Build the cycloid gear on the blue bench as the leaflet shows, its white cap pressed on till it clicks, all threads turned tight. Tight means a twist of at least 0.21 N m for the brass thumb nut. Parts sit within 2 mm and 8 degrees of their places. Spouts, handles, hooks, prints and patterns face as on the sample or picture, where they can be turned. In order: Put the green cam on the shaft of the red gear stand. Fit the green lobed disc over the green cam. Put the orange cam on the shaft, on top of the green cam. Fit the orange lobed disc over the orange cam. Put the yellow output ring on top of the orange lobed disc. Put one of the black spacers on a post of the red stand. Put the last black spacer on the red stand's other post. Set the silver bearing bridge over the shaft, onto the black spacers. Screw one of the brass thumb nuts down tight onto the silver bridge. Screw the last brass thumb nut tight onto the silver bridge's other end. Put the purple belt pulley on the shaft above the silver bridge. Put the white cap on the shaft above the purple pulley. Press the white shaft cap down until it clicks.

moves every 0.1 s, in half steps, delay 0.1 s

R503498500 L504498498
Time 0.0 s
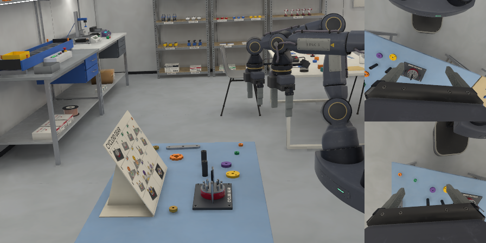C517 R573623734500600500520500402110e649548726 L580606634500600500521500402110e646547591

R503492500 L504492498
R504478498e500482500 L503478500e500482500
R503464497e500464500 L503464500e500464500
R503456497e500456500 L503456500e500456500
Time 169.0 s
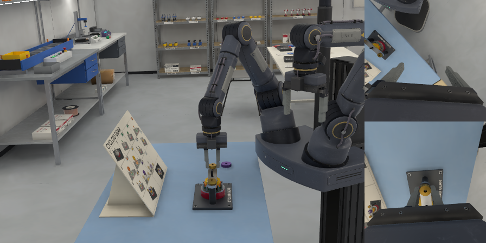C517 R522665660500600500598500482028e552547701 L585595578500600500565500424110e656541611

R501500501500612500500
R501500501500612500500
R501500501500612500500
R501500501500612500500
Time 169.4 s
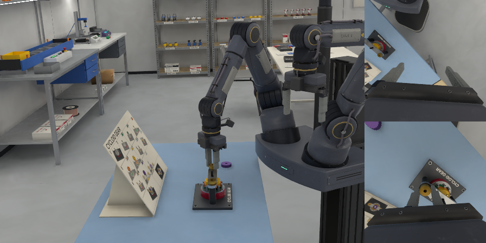C517 R522665660500600500552500415028e559547695 L585595578500600500565500424110e656541611

R501500501500614500500e539508457
R501500501500612500500
R501500501500610500500
R500500503500610500500
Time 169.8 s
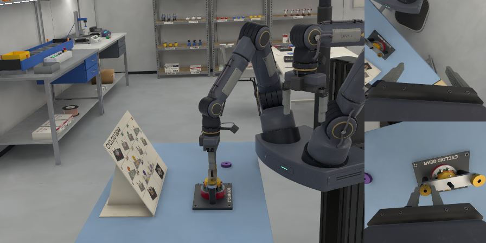C517 R522665660500600500470500404028e567548686 L585595578500600500565500424110e656541611

R500500503500610500500
R500500503500614500500
R501500501500602500500
R501500501500578500500
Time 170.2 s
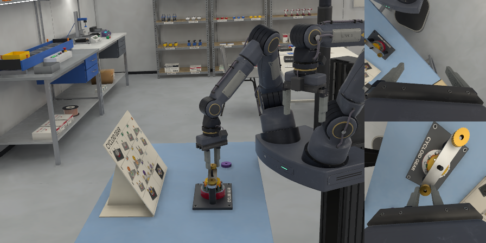C517 R522665660500600499409500458028e574552679 L585595578500600500565500424110e656541611

R501500501501550499500
Re511512485
R501500501500504500500
hold
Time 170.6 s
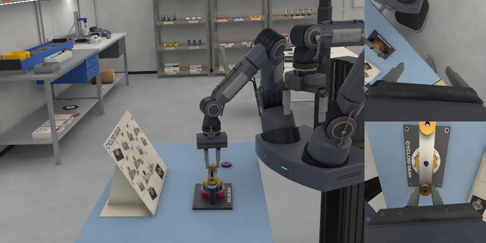C517 R522665660500600500400500497028e579555674 L585595578500600500565500424110e656541611

hold
R500500503500498500510
R500500503500498500507
hold
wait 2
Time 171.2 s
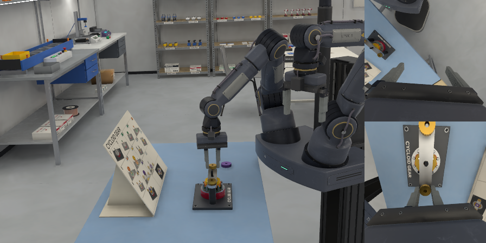C517 R522665660500600500400500497032e579555674 L585595578500600500565500424110e656541611

hold
R503498503500488500500
R503498503500466500500
R502500504500436500500
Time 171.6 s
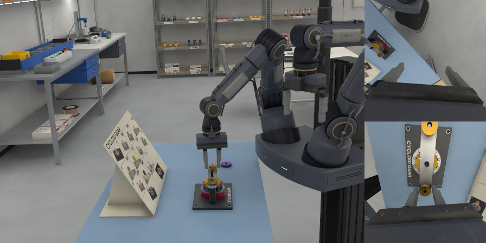C517 R522665660500600500400500494035e578555674 L585595578500600500565500424110e656541611

R500500503500408500500
R500498503500392500500
R501498501500386500500
R503498503499388499500
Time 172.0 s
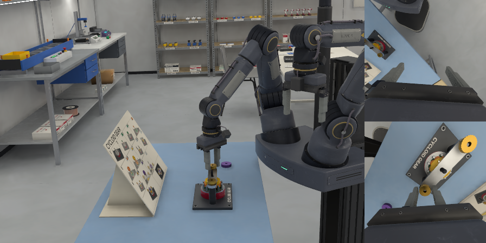C517 R522665660500600501430500428035e573551681 L585595578500600500565500424110e656541611

R500498503499388499500
R500498503500386500500
R501498501500390500500
R503498503500390500500e470496530
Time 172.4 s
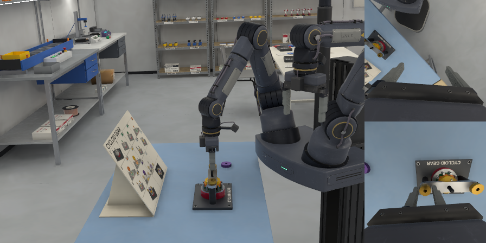C517 R522665660500600500508500400035e564548689 L585595578500600500565500424110e656541611

R500500503500388500500
R501500501500390500500
R501498501499386499500
R500498503500390500500
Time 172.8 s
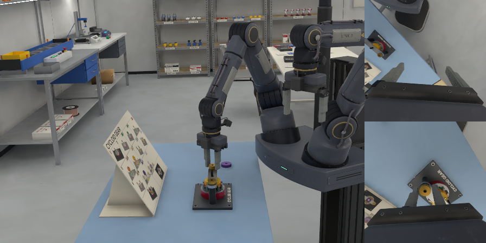C517 R522665660500600500579500439035e557547696 L585595578500600500565500424110e656541611

R500498503500388500500
R503500503500390500500
R503500503500388500500
R501498501500390500500e473508524
